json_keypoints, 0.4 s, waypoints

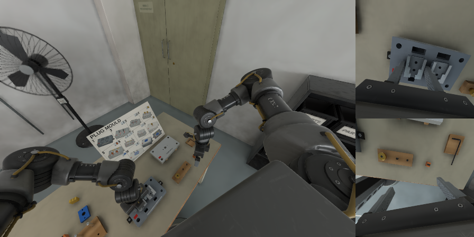R 380 -300 147, 0 0 -100, 72 -69 0, 110. L 331 70 57, 0 0 -100, 41 -91 0, 52. Base. Camera 123 -37 770, 65 -33 -69, -45 -89 0
{"right": {"points": [380.6, -299.8, 267.2, 333.5, -254.9, 147.2, 427.4, -344.8, 147.1]}, "left": {"points": [330.3, 69.5, 176.6, 345.3, 37.0, 56.6, 315.8, 102.5, 56.7]}, "base": [0.0, 0.0, 0.000]}

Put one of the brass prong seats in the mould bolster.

{"right": {"points": [380.8, -299.7, 267.2, 333.7, -254.8, 147.2, 427.6, -344.7, 147.1]}, "left": {"points": [335.1, 77.4, 202.8, 349.6, 44.8, 82.8, 320.9, 110.6, 82.9]}}
